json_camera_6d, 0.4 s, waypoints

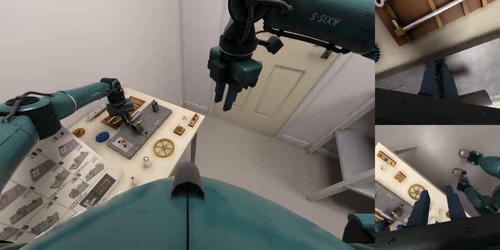R 94 -61 377, 0 65 76, 47 67 -57, 28. L -306 -16 733, 4 68 73, 90 -33 27, 9. Base. Head 0 50. Camera 593, 0 -64 -77
{"right": {"position": [0.094, -0.061, 0.377], "rotation": [0.883, -0.354, 0.307, 0.469, 0.674, -0.571], "gripper": 0.028}, "left": {"position": [-0.306, -0.016, 0.733], "rotation": [-0.425, -0.649, 0.632, 0.905, -0.332, 0.267], "gripper": 0.009}, "base": [0.000, 0.000, 0.000], "head": [0.001, 0.874]}

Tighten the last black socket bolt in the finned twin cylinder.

{"right": {"position": [0.093, -0.060, 0.376], "rotation": [0.883, -0.354, 0.308, 0.469, 0.673, -0.571], "gripper": 0.028}, "left": {"position": [-0.308, -0.013, 0.731], "rotation": [-0.709, -0.483, 0.513, 0.702, -0.551, 0.451], "gripper": 0.024}, "base": [0.000, 0.000, 0.000], "head": [0.002, 0.874]}
